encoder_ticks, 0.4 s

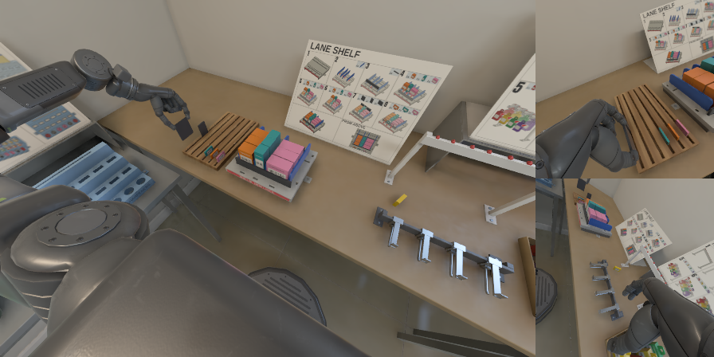R joints 95 107 -69 120 119 -76 -29, 293 -401 210, 0 0 -100, 71 70 1, 79, tips 15 0 124, 24 94 126, 6 94 125, -10 40 66, -21 39 60. L joints 64 104 -66 91 126 -54 -17, 371 545 130, -1 -34 -94, -100 2 0, 31, tips 15 -14 124, 15 -77 126, 6 -44 66, -10 -41 58, -21 -40 53. Torso joints 269. Base. Head 29 52. Camera 83 37 498, 49 30 -82, 49 -87 -3
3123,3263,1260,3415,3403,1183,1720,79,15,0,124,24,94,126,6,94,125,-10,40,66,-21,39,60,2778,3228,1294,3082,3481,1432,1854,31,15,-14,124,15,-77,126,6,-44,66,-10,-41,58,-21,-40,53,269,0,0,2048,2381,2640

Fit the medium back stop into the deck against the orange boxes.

3123,3261,1259,3413,3402,1183,1720,79,15,0,124,24,93,125,6,94,125,-10,40,66,-21,39,59,2811,3143,1501,3027,3412,1187,1905,16,16,-26,123,16,-65,124,6,-44,63,-11,-42,56,-21,-42,51,269,0,0,2048,2381,2640
